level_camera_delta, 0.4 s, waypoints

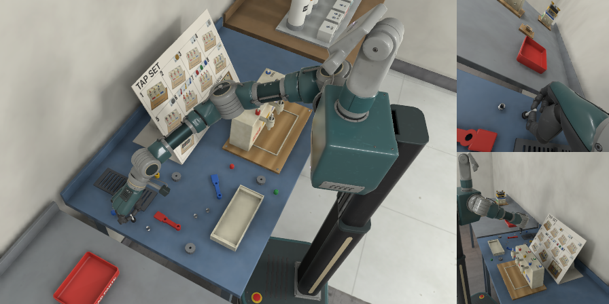R -240 1214 614, 0 100 0, -67 0 -75, 0, tips 17 36 106, 19 53 108, 7 44 68, -10 40 61, -22 40 55. Base. Camera 2042, 5 80 59, 100 -7 0

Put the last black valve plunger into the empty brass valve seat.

R530467528t500502499i500498499m500501498r500501499l500500499 B500501500
